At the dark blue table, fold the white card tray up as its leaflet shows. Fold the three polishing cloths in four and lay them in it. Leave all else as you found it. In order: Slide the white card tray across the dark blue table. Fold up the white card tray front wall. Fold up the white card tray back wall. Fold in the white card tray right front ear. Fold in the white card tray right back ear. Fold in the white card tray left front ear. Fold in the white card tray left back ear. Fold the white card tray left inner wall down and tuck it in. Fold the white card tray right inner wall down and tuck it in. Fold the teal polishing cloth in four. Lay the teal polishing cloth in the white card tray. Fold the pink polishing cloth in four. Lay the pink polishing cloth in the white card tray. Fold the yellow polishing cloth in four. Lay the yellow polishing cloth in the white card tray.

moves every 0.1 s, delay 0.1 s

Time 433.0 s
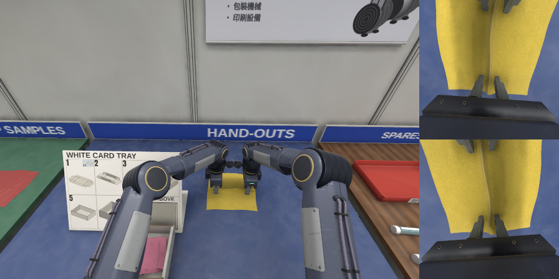C537 R541677388500600500505500600024e559577323 L507677390500600501495501400024e460594331

hold
hold
R500502498
hold
R500503498500500500495 L499502499500500500495
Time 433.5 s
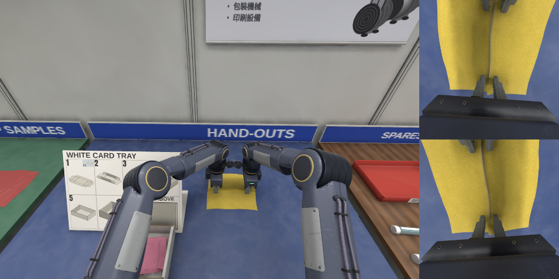C537 R541677388500600500505500600017e559577323 L507677390500600501496501400017e460594331

hold
L499503499
hold
R500502499500500500495 L499503499500500500495
hold
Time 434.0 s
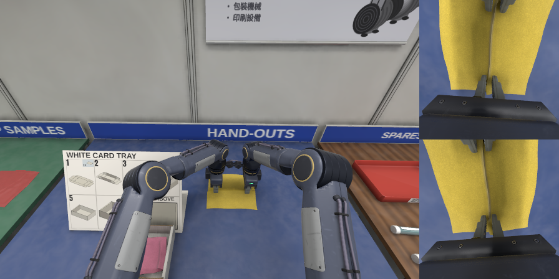C537 R541677388500600500505500600012e559577323 L507677390500600501496501400013e460594331

R499503499500500500497 L499503499499500500497
hold
hold
hold
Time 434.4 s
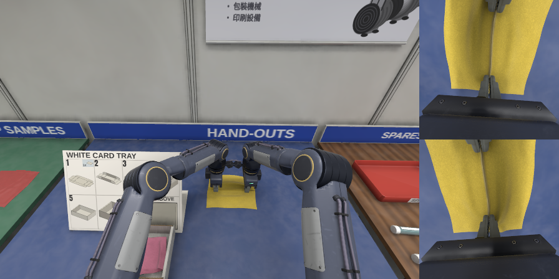C537 R541677388500600500505500600002e559577323 L507677390500600500496500400002e460595331

L499502498500500500497
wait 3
R500500498 L500500499
R500497497499499500500 L500497499500501500500
R500494497 L500495498
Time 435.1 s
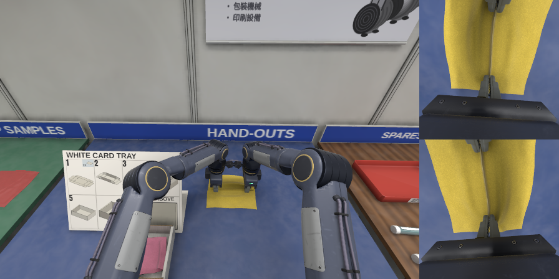C537 R541677388500600500505500600002e559577323 L507677390500600500496500400002e460594331

R500491498 L500492498
R500490498 L501491498
R500489498 L501490497
R500488497 L501488497
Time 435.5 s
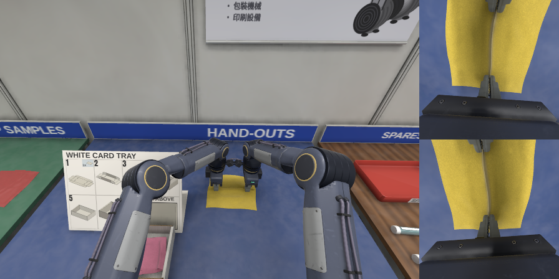C537 R541674387500600499504501600002e559576322 L507674389500600500495500400002e460593330

R501488496 L501487497
R501487496 L502486496
R501486497 L502486495500499501500
R502485496 L502485495
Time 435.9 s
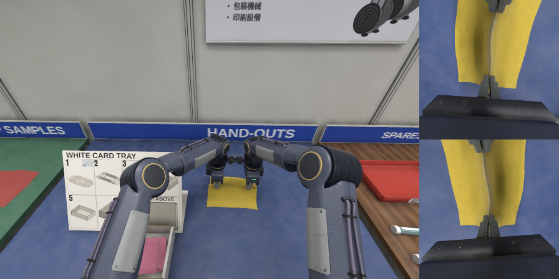C537 R542669386500600500504500600002e560572320 L508669388500600500495500400002e460589329

R503484495500499499500 L502484495500499500500
R503483495 L503483494
R503482495500499500500 L503482493
R503481494 L504482492500499500500
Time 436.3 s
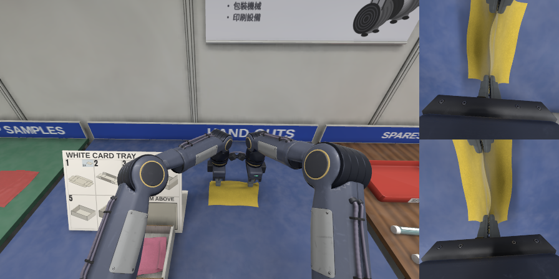C537 R543662385501600500503500600002e561569317 L509662386500600500496500400002e460585327

R503482494500498500500 L503482493
R503483496500497500500 L503483493500497500500
R503484497500496500500 L503485492500495500500
R503489499500492500500 L503489490500492500500
